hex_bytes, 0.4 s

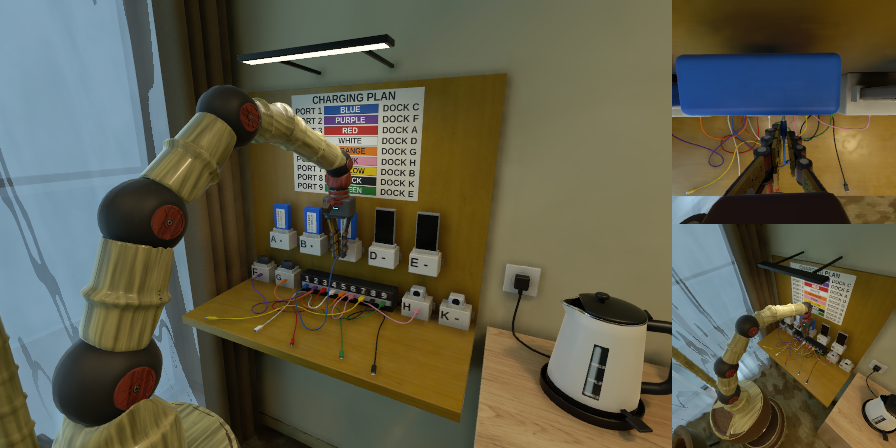R 13 356 982, 2 100 6, 91 0 -42, 9. Base. Camera 552, 0 26 97, 100 0 0

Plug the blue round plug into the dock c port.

8488058027FB7FB842FFF800800800
